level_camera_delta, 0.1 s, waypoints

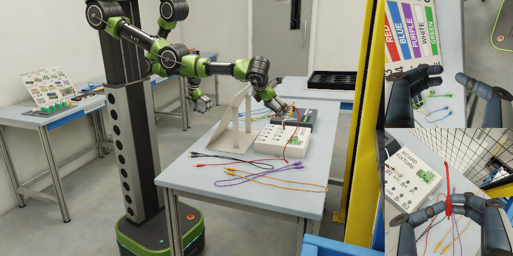R 324 412 1155, 56 83 3, 29 -16 -94, 5, tips 0 -12 127, 12 10 130, -12 10 130. L 39 542 1624, 42 84 -35, -65 54 54, 20, tips 0 19 130, 12 -18 131, -12 -18 130. Base. Camera 1505, -3 36 93, 100 7 0

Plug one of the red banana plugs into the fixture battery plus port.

R500500500500500500495t500506497i500495497m500494497 L500500500500499500501t500500501i500499500m500500500 B518444695
